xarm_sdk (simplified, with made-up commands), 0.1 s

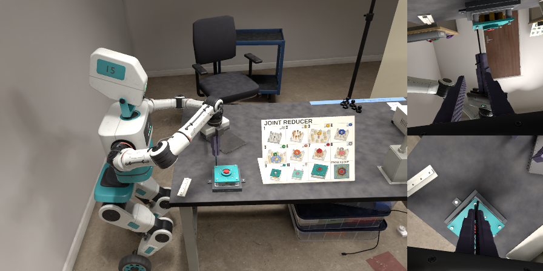R 483 -195 144, 0 0 -100, 83 55 0, 3. L 461 -54 162, 0 -100 -1, 100 0 0, 36. Base. Camera 451 -1253 990, -2 82 -57, 100 -2 -6
right.set_servo_cartesian([482.6, -195.4, 144.2, -179.9, 0.0, 123.4])
right.set_gripper_position(22)
left.set_servo_cartesian([461.0, -54.2, 162.1, -166.9, 89.7, 103.3])
left.set_gripper_position(240)
base.move(0.0, 0.0, 0.0)

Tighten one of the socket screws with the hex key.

right.set_servo_cartesian([482.7, -194.4, 143.2, -179.9, 0.0, 152.4])
right.set_gripper_position(2)
left.set_servo_cartesian([460.9, -54.3, 162.1, -166.6, 89.7, 103.5])
base.move(-0.1, 0.0, 0.0)
